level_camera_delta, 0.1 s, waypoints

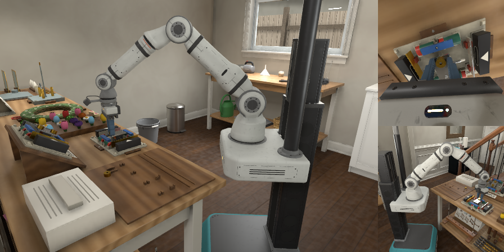R -347 402 1071, 0 100 0, -49 0 87, 28. Base. Camera 459, 0 33 94, 100 0 0

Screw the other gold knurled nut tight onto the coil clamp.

R500492499500501500500 B501500500
